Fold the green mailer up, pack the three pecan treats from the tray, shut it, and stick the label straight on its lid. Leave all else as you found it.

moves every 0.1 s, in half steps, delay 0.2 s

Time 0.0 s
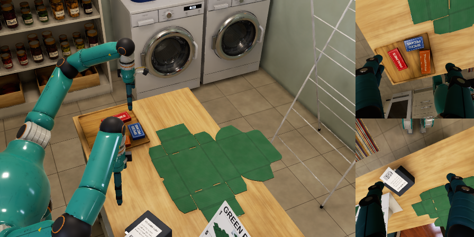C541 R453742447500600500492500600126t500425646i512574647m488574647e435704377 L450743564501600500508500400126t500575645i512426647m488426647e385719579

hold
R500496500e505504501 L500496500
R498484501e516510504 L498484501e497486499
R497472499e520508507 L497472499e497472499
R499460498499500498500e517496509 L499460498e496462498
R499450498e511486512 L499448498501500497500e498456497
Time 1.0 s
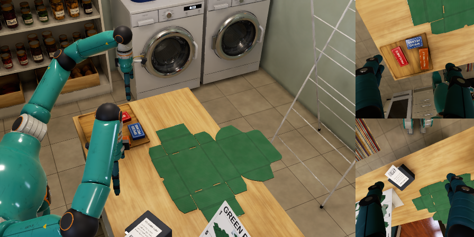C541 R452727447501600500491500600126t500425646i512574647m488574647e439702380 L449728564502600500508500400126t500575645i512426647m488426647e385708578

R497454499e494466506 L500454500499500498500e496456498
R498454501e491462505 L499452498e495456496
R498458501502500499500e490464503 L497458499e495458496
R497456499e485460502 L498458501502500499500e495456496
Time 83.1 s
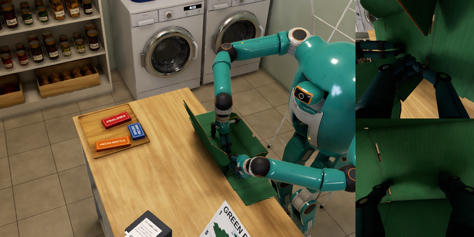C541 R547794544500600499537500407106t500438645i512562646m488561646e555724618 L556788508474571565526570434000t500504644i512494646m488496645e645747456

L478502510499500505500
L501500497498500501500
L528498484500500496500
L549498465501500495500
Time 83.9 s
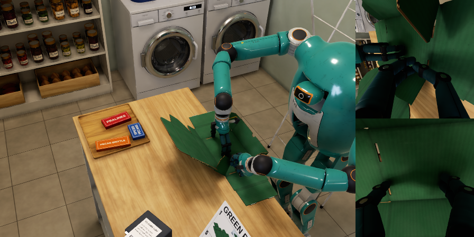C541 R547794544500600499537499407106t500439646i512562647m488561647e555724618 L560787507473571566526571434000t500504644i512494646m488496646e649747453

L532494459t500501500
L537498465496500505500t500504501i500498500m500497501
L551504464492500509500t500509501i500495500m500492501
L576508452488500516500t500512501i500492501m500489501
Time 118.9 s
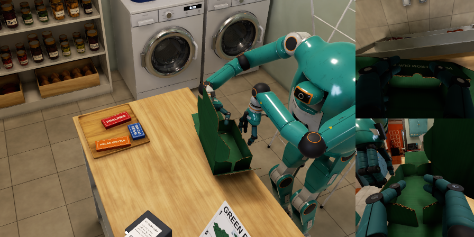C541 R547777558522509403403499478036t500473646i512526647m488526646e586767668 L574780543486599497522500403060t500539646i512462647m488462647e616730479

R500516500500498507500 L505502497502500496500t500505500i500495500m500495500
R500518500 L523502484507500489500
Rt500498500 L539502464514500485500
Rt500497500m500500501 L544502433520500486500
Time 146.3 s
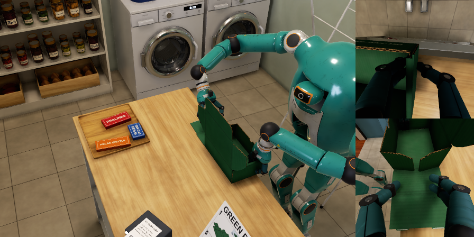C541 R542784571530567432408500460060t500461646i512537647m488538647e571741669 L579789504494599513540514409003t500510644i512490646m488490646e643733452

hold
hold
R502500499 L500500500
R503498501
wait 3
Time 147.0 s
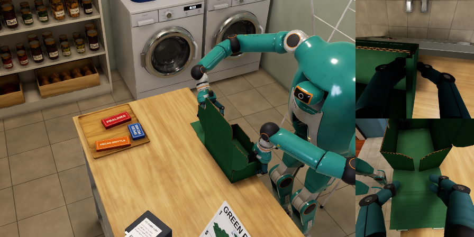C541 R542784571530567432408500460060t500461646i512537647m488538647e571741670 L579789504494599513540514409003t500510644i512490646m488490646e643733452

R515510457 Lt500472482i500523488m500524487
R530520416 Lt500470481i500524487m500525486
R535514408
R530504420 Li500525487
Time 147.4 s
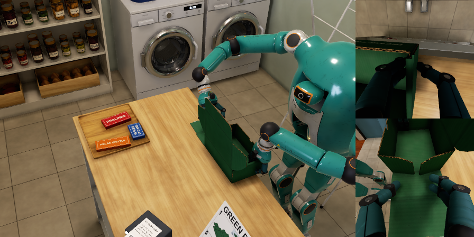C541 R544786565530567432409500460060t500461646i512537647m488538647e570742668 L579789505494599513540514409003t500510644i512490646m488490646e643733452

R531500429
R529500437e484504461
R520500451i500501500
R510500473 Lt500477487i500519491m500519491
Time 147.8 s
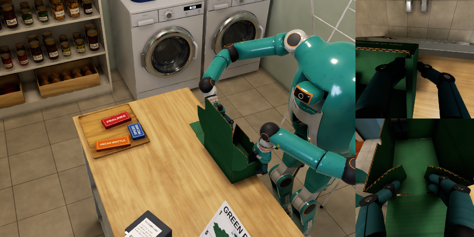C541 R551787548530567432409500459060t500461646i512538647m488538647e566746657 L579789504494599512540514409003t500510644i512490646m488490646e643733452

R495498512 L500498500t500492496i500507497m500507497
R480500549 Lt500501500i500499500m500499500
R467500579 Lt500502500i500498500m500498500
R462500591498498501500t500504500i500496500m500496500 Lt500503500i500497500m500497500
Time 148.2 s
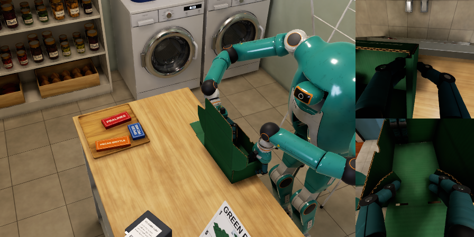C541 R552787546530567432409500460060t500461646i512538647m488538647e565746653 L579789504494599513540514409004t500511644i512489646m488490646e643733452

R473498573495488512500t500512500i500488500m500488500 Lt500503500i500496500m500496500
R490496552492476523500t500512500i500488500m500488500 Lt500513500i500487500m500487500
R497492550487462537500t500512500i500488500m500488500 Lt500516500i500484500m500484500
R495490560484452548500t500513500i500487500m500488500 L500498500t500504500i500496500m500496500
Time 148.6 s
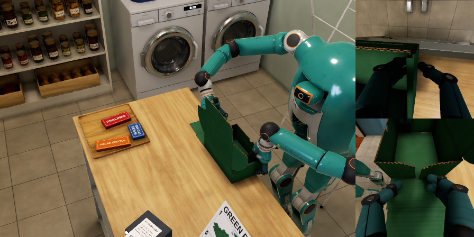C541 R546786562530567432411493454046t500468646i512531647m488531647e569744664 L579789504494599513540514409013t500515645i512485646m488486646e643733452

R495490556485456543500t500512500i500488500m500488500 L500482500t500506500i500494500m500494500
R496494541489466534500t500513495i500490497m500490497e512486525 L500460500497500499500t500512500i500488500m500488500
R501498530492472530500t500503500i500497500m500497500 L500436500496500498500t500514501i500486501m500486501
R504502523492474530500t500506498i500495499m500495499 L498422501496502498500t500503500i500497500m500496500
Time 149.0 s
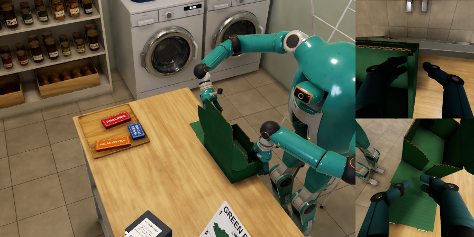C541 R545784574529569434436462433017t500483646i512517647m488517647e573742672 L580786504494599513540514409035t500527645i512474646m488475646e643732452

R507504528489466541500t500515494i500487496m500488496 L492430507495510499500t500506500i500494500m500494500
R509504536487456554500t500502500i500498500m500498500 L483448514495522499500t500508500i500491500m500491500
R510504541486452559500t500493503i500504502m500503502 L473472525492538498500
R510506541486452559500 L462490531490550499500t500505500
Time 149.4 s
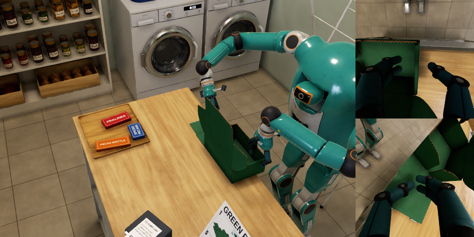C541 R545785580525572435468443425000t500495641i512508644m488508644e576741677 L578771505496599509535510407057t500538645i512464647m488464647e639725452

R509508539486452559500i500504501 L460500535490554499500
R512508537487456561500 L462506534490554499500
R524518530490472563500e555480551 L463528528493554500500
R534530520494488566500e562470556 L465548523497550502500
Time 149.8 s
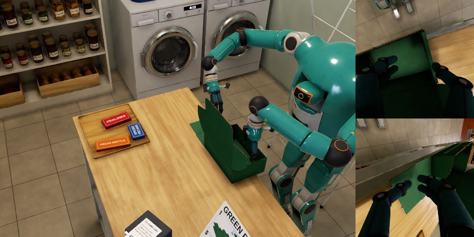C541 R547786589515573433524432431011t500485645i512514647m488513647e584740686 L571769512499600503499503400071t500544645i512456647m488456647e629722460

R535530510496500558500e554468545 L477554513498534501500
R534526503496504549500e545480534 L487552505498518501500
R535524501495506544500e555524524 L492548502501510502500
R535530496494508542500e588592516 L497546502500506500500
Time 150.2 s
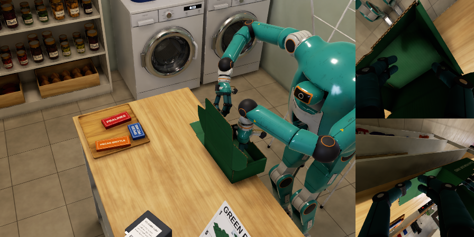C541 R553792593487571431557448436012t500485645i512514647m488514647e596734697 L564779516500600500468500405071t500545645i512456647m488456647e622725468

R529528495495512544500e617634499 L497532502
R527532494496516546500 L501530502
R523532487497518548500 L502528499
R518530476497522548500 L499522498
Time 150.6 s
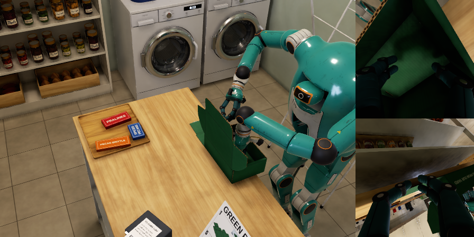C541 R561798592457557430567468433012t500485645i512514647m488514647e621757699 L563789516500600500464500407071t500545645i512456647m488456647e622730470

R512532468497524543500 L500520500
R511532466498526540500e636588387 L501518502
R511528466497524539500e629564380 L500516500
R511524471497518532500e614542381 L499516498
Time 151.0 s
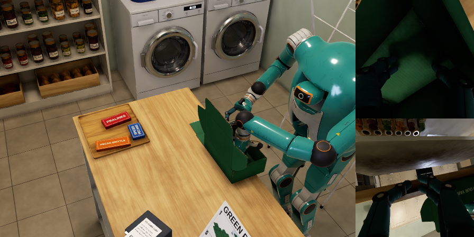C541 R563803587433539437563486424012t500485645i512514647m488514647e645777686 L563793516500600500464500407071t500545645i512456647m488456647e622732470

R506516483499510519500e566520423 L499518498500500500500
Re520504475
L500516500
hold
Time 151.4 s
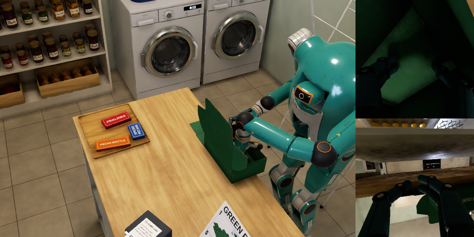C541 R565807582420524445555496417012t500485645i512514647m488514647e667787664 L563793516499600501464501407071t500544645i512456646m488456646e622733470

Lt500501501
hold
Lt500501501
R496498500
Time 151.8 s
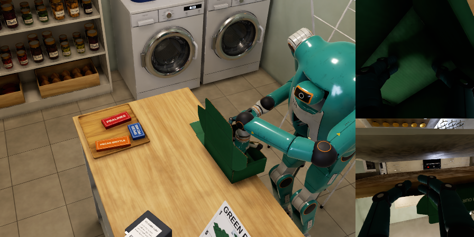C541 R564807582420524445555496417012t500485645i512514647m488514647e667787663 L563793516500600501464500407071t500545645i512456646m488456646e623733470

hold
Lm500499501
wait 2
R480498493 L499518498t500502501
R455498486 L499522498m500498501
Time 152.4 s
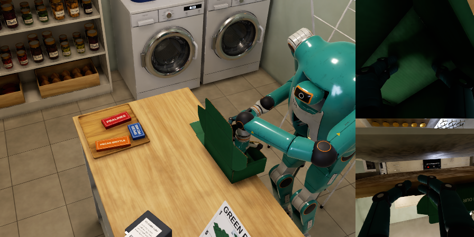C541 R564807583420524445555496417012t500485645i512514647m488514647e667787664 L563793516499600500464500407071t500545646i512456646m488457646e623733470

R449496483 L499524498t500502500
R462492485
R477486492501498497500
R487474498501496497500 Li500499501
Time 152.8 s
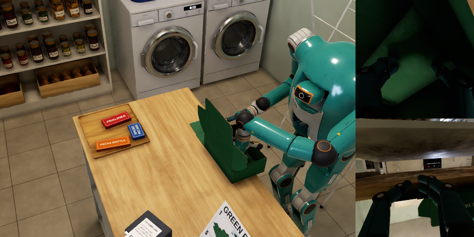C541 R556806580420524445556496417012t500485645i512514647m488514647e657790662 L563793516499600500464500407071t500545646i512456646m488457646e623733470

R490468503500492496500
R490466503499488491500
R491466501500480479500
R490466499502472467500 Lm500497501
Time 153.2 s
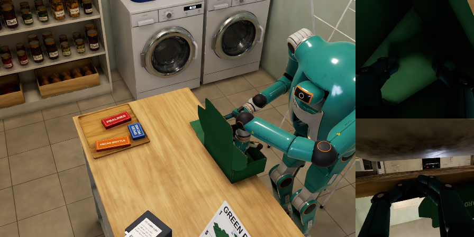C541 R554802580422526443558495419012t500485645i512514647m488514647e651789667 L563793516499600501464500407071t500545645i512456646m488457646e623733470

R489468497502470460500t500497500i500503500m500502499
R489472493500472456500t500496500
R491478489500476456500i500502500m500503499
R490482490499476459500
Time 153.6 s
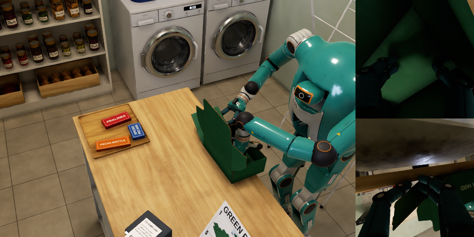C541 R554796580441542430570482431013t500485645i512515647m488515647e624775686 L563793516499600501464500407072t500545645i512456646m488457647e623733470

R489482488500478456500t500497500i500503500m500505500
R488478484504484447500e399404489
R491476475508490438500m500504501e421456467
R496476470515494434500t500497500i500504500m500507501e431490448 Lm500496501
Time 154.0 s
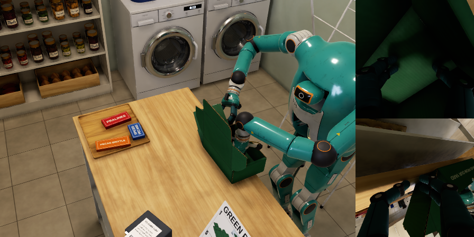C541 R554793578471557423572460443019t500481645i512517647m488518646e598751692 L563793516499600501465500406072t500546645i512456647m488457647e623733470

R500476468524498438500t500498500i500502500m500506501
R496476470532502447500t500495500i500505500m500510500 Lt500501501m500495500
R492478474536504458500t500498500i500502500m500506500
R488464479529502470500t500494500i500506500m500511500
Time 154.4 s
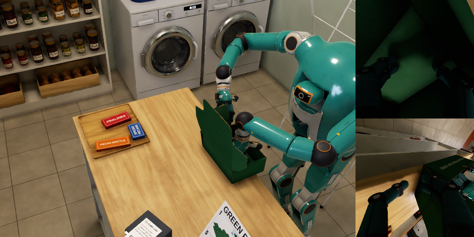C541 R554788573504571430551438440026t500478645i512521647m488522646e582745682 L563793516499600501465501406072t500546645i512456647m488457647e623733470

R483442482515500478500t500498500i500502500m500506500
R486426480515500489500t500493500i500507500m500511500
R500422472525500504500t500498500i500503500m500506500 Lt500501500i500498501
R515434457535500512500t500493500i500508500m500511500 Lt500500501
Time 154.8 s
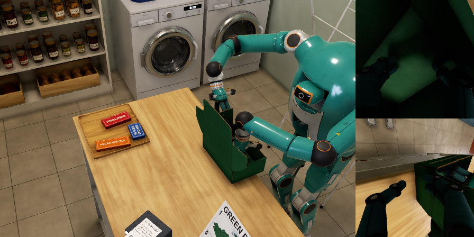C541 R552780569522581445535441427038t500473645i512526647m488530646e570741668 L563793516499600500465500406073t500546646i512456646m488455646e622732470

R523454443539500517500t500498500i500503500m500505500 Lt500499500m500498501
R521482444534500515500t500493500i500507500m500510500
R517510453522500510500t500498500i500502500m500506500
R512528465517500506500t500492500i500507500m500513500
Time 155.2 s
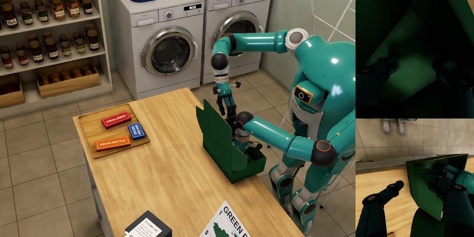C541 R555766561516593466538463415049t500468645i512532647m488536646e560730652 L563793516499600500465500406073t500546646i512456646m488455647e622732470

R510536473518500508500t500498500i500502500m500508501 Lm500499500
R505538481518500508500t500492500i500508500m500513500 Lm500500501
R502536487516500507500m500510500
R500526496509500504500i500507500m500506500
